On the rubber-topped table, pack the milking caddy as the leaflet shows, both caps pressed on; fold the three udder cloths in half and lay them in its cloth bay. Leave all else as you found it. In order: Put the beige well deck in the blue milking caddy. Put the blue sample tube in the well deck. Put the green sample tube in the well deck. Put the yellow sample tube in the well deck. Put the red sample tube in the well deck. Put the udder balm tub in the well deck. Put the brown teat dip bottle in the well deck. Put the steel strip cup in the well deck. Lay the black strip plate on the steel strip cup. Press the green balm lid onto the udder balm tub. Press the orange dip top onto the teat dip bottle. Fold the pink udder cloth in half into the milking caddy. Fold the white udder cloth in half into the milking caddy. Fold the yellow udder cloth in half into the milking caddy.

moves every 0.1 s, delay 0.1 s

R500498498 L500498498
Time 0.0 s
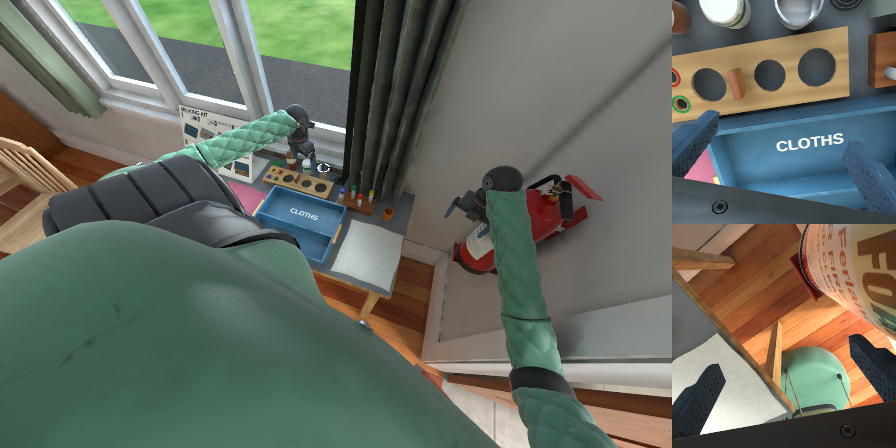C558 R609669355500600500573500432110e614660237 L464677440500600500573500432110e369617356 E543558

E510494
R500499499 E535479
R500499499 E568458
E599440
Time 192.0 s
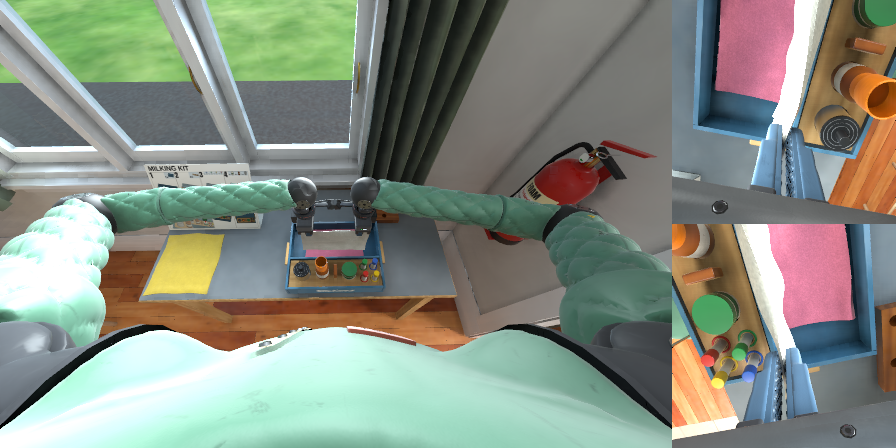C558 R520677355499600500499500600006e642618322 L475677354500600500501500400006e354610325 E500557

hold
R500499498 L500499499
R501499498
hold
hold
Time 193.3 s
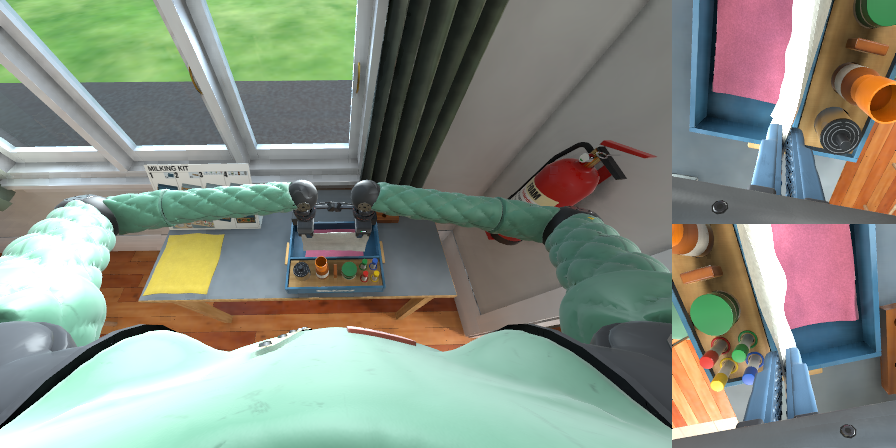C558 R520681354499600500499500600006e642619320 L475681354500600500501500400006e354612324 E500557

R501515495 L501516495
R501514496 L500514496
R500514496 L500513496
R500514496 L500514496e503503500
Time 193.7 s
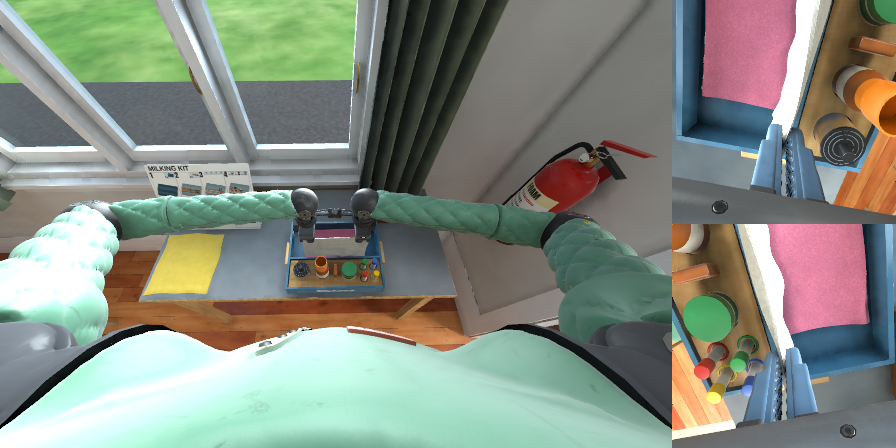C558 R520688352499600500499500600006e641622318 L476687352500600500501500400006e355615322 E500557

R500512499 L500513499
R500510504 L500509504
R500509508 L500508508
R500507511 L500507511
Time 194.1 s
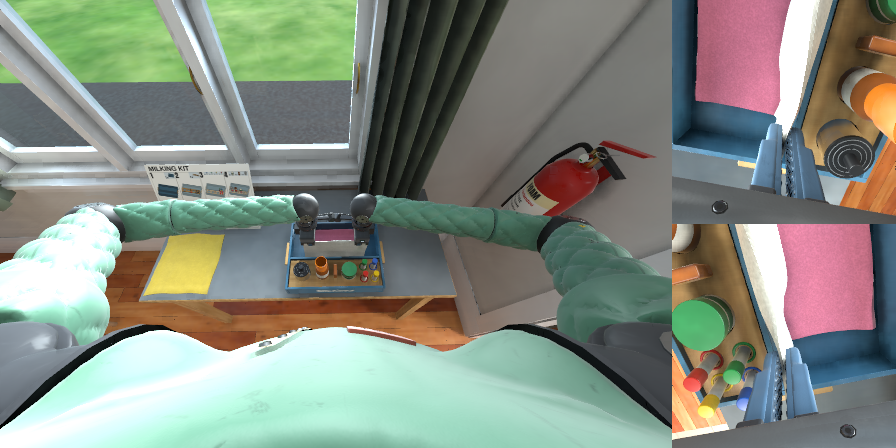C558 R520694354499600500499500600006e640624318 L475693354500600500501500400006e356616322 E500557

R500506512 L500507511
R501507511 L500506512
R500507511 L500507512
R500508512 L500508512
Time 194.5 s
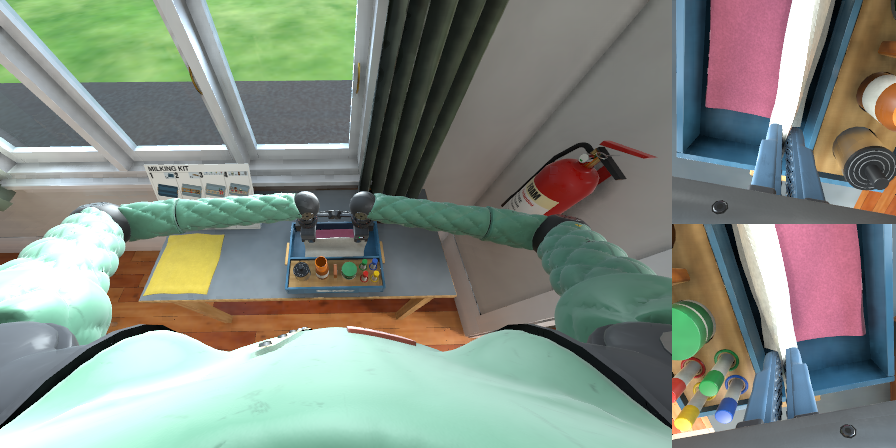C558 R521698360499600499499501600006e639625319 L475697360500600499501499400006e357617323 E500557

R500509512 L500509511
R500510512 L500510512
R500510511 L500511511
R500511511 L500511511
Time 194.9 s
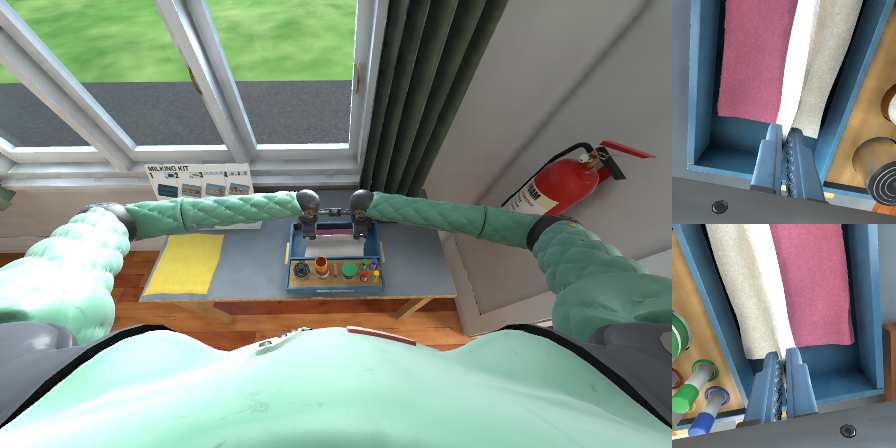C558 R521702365499600499499501600006e637626320 L475702365500600499501499400006e360619324 E500557

R500511511 L500510511
R500511511 L500510512
R500511511 L500511511
R500511511 L500511511
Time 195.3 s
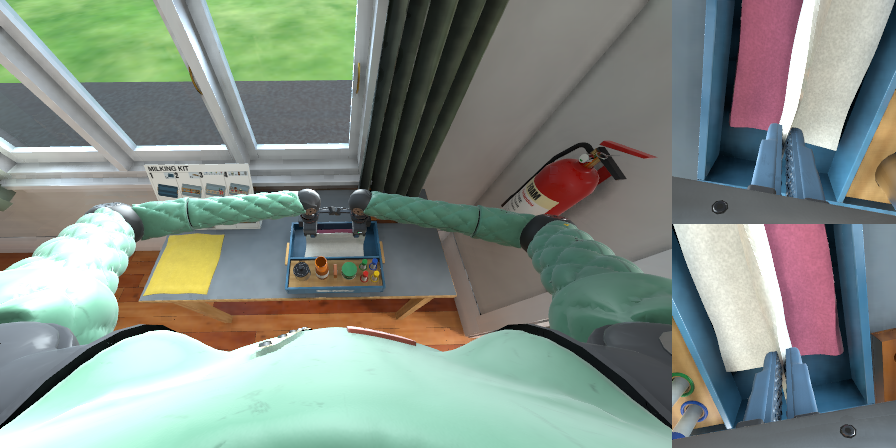C558 R520708371499600499499501600006e634627321 L475707371500600499501499400006e362620325 E500557

R500511511 L500511510
R500510510 L500511510
R500510510e490501507 L500511510
R500510509 L500510509
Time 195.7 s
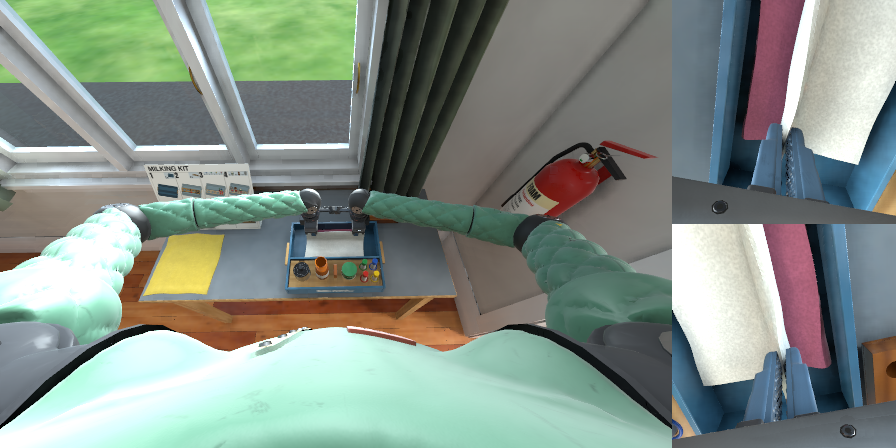C558 R520713376500600500499500600006e631628322 L476713375500600499501499400006e365622326 E500557

R500510509 L499510508
R500510507 L500510507
R500508507 L500508507
R500507506 L501507506
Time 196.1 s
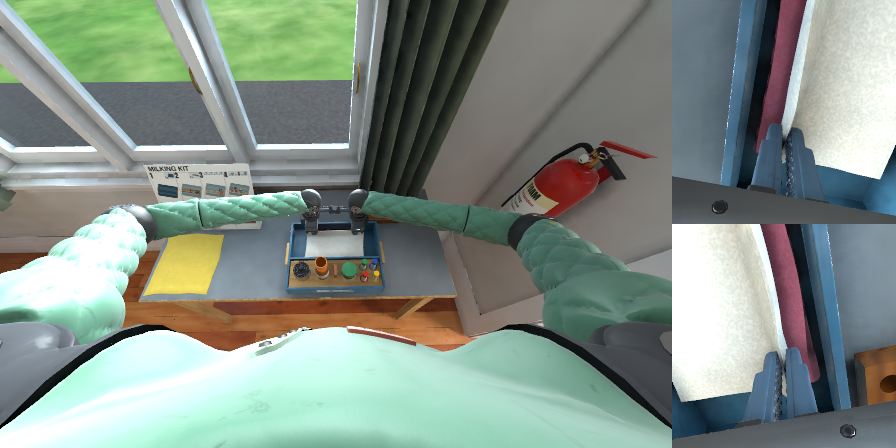C558 R520718379499600499499501600006e629629323 L475717378500600499501499400006e367623326 E500557

R500505504 L500505504
hold
hold
hold
R500499499500500499514 L500498499500500500514
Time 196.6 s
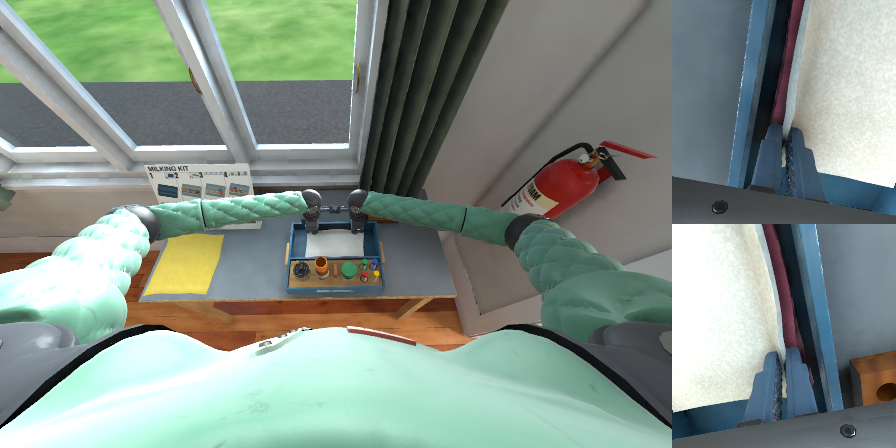C558 R520719380500600500499500600006e628630323 L475719380500600500501500400006e368624327 E500557

R500498499
hold
hold
hold
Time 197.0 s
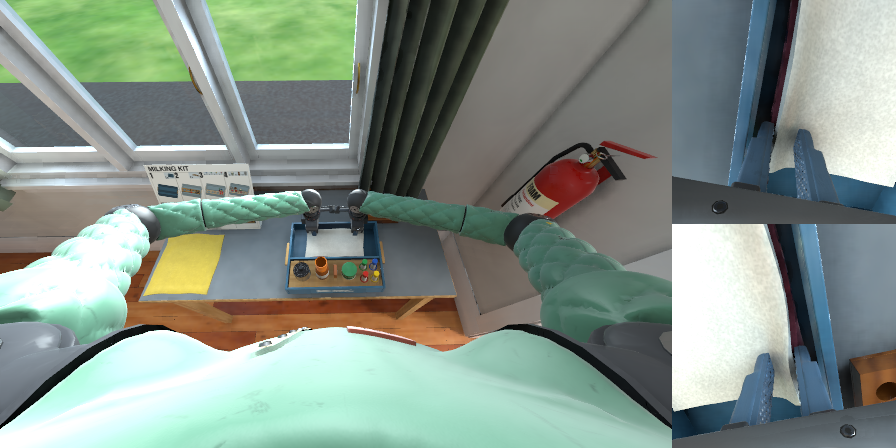C558 R520719380500600499499501600020e628630323 L475718380500600499501499400020e368624327 E500557

L500498499
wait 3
R500491499 L500491499
R500483499 L500484499e499493506
R500479499 L500479498
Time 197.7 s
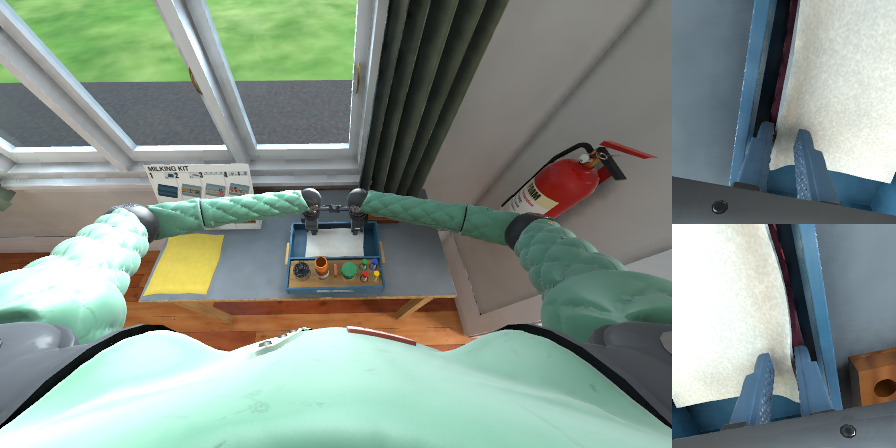C558 R520716380500600500499500600020e629629324 L475715380500600500501500400020e367622327 E500557

R499477497500500500511 L499477497500500500511
R496475493 L496474493
R492475488500500500524 L492475488500500500525
R490474484 L489475484
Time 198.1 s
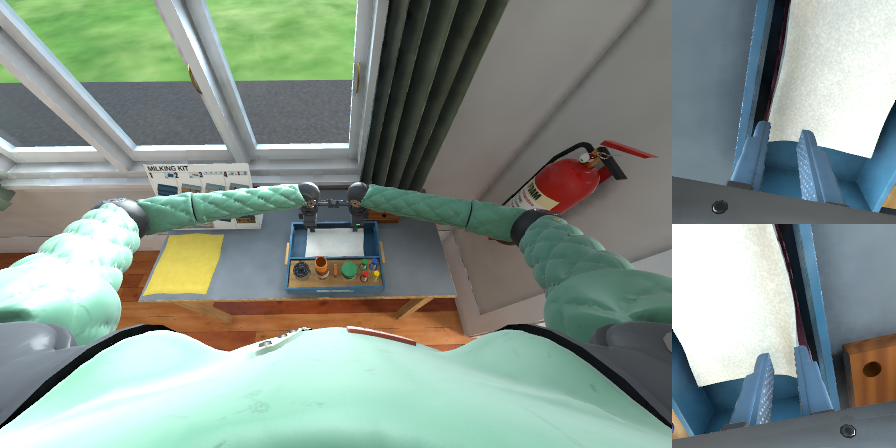C558 R518706377500600500499500600020e631626324 L473705377500600500501500400045e362618327 E500557

R488476482500500500530 L488476482500500500505
R490481485 L490481485
R493487490 L494487490
R498493495 L497493495
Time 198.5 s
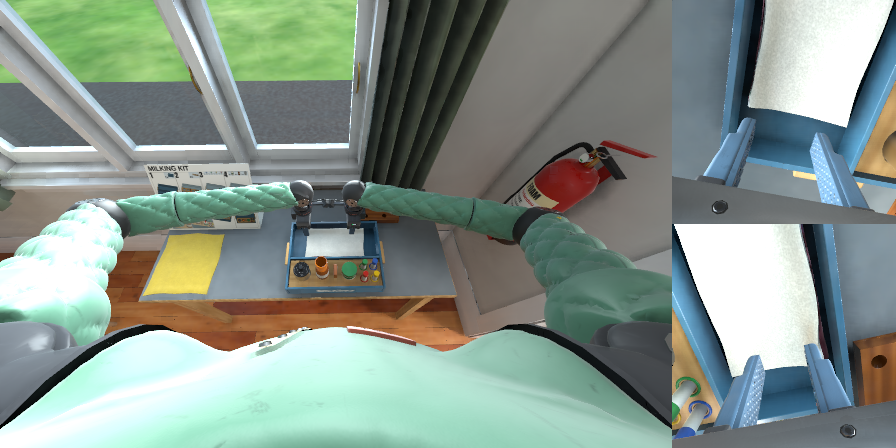C558 R515697372500600500499500600050e631625326 L469697371500600500501500400050e356614324 E500557

hold
L501499499
hold
R500499499
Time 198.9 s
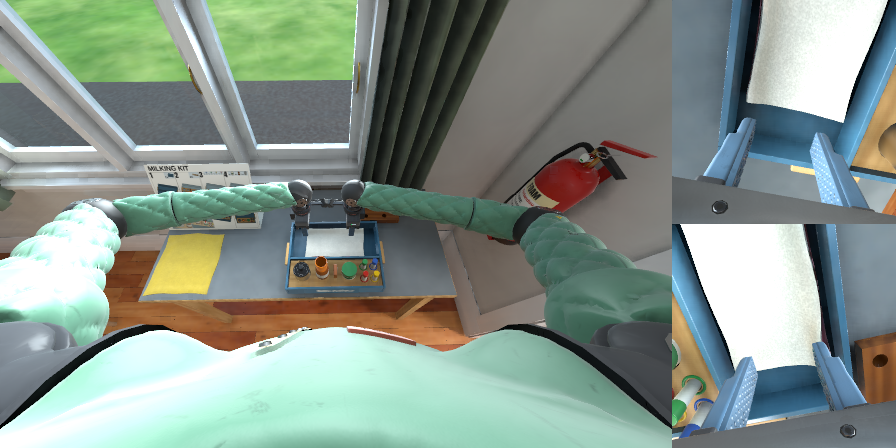C558 R514697371500600500499500600050e631625325 L469697371500600500501500400050e356614324 E500557

hold
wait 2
B500502500
B500508500
B500517500
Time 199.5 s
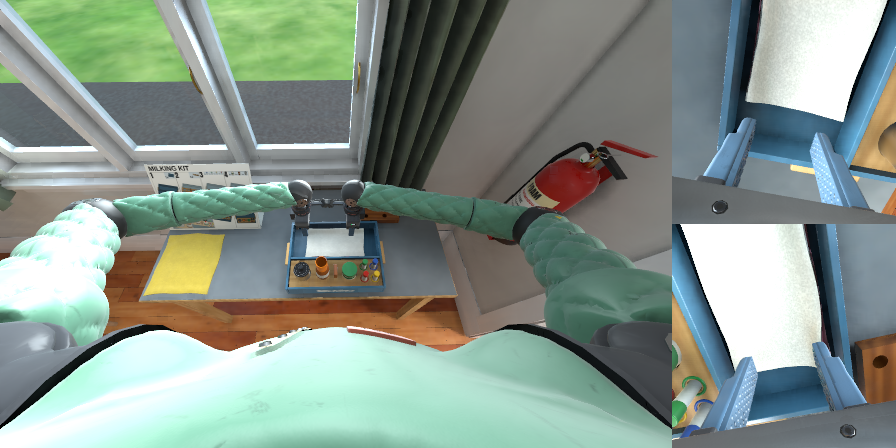C558 R514697371500600500499500600050e629625325 L469697371500600500501500400050e354614324 E500557

B500526500
B499534500
B499541501
B499548501
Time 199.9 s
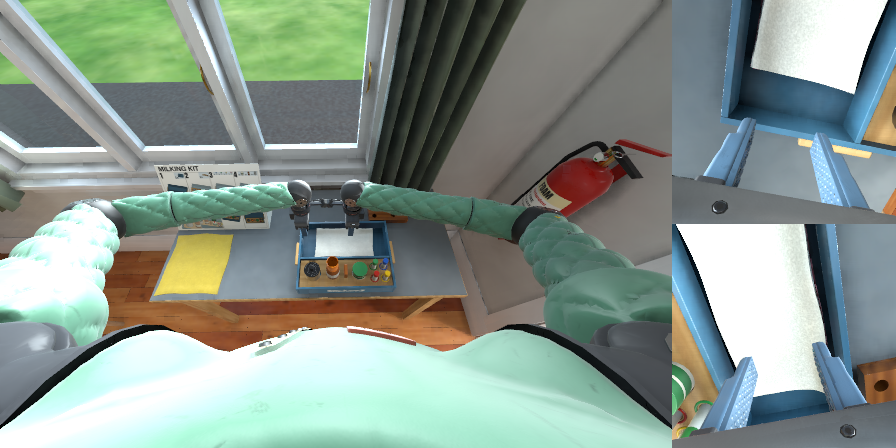C558 R513697371500600500499500600050e629625326 L468697371500600500501500400050e354614323 E500557

B499552500
B499555500
B500557501
B500558502
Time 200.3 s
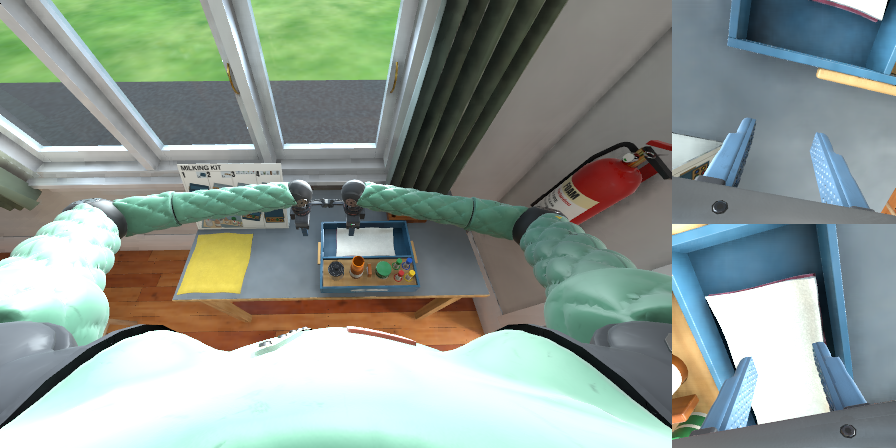C558 R514697371500600500499500600050e634625326 L469697371500600500501500400050e359614324 E500557

B499555501
B499553501
B499548501
B499541501
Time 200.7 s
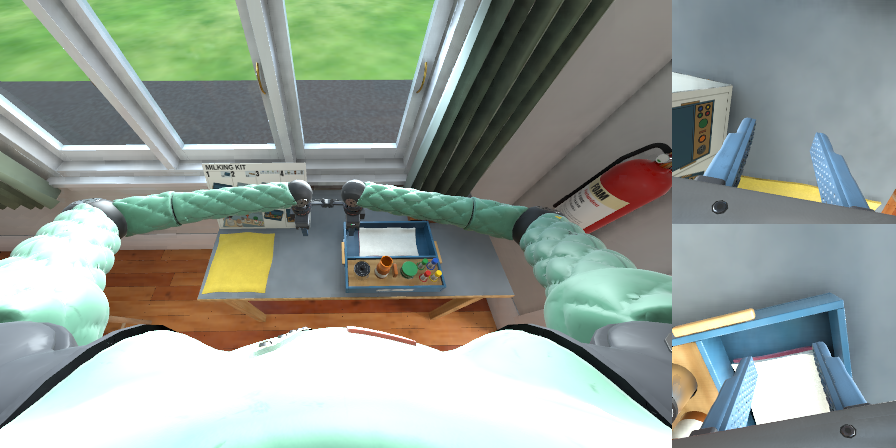C558 R515697371500600500499500600050e632625325 L470697371500600500501500400050e357614324 E500557

B499533500
R503499499 B500526500
B500517500
B500508500
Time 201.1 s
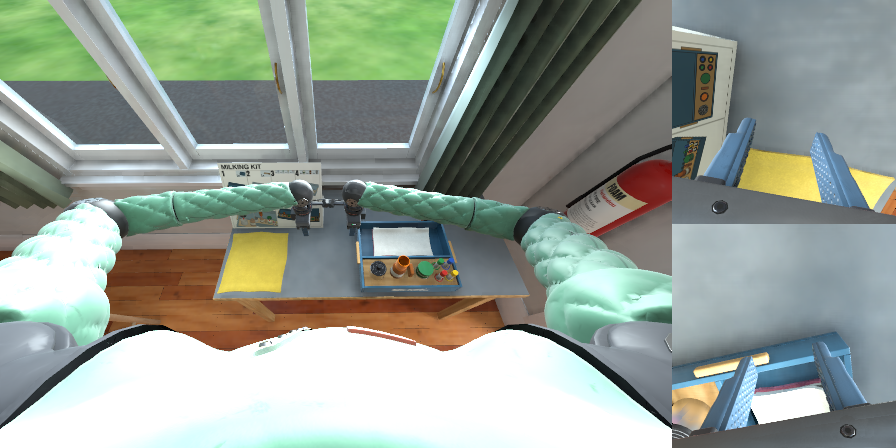C558 R516697371500600500499500600050e633625325 L470697371500600500501500400050e358614324 E500557

hold
hold
hold
hold
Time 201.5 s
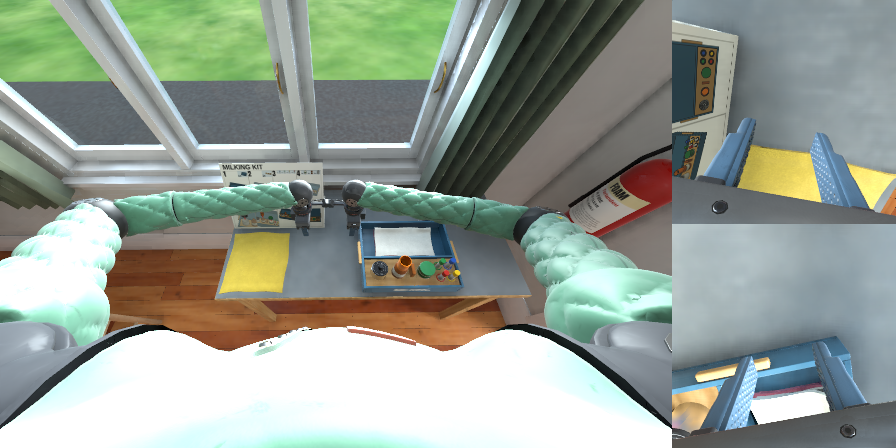C558 R514697371500600500499500600050e630625325 L469697371500600500501500400050e355614324 E500557

hold
R492499497 L492499497
R483500495 L483500495
R473501492 L472501492
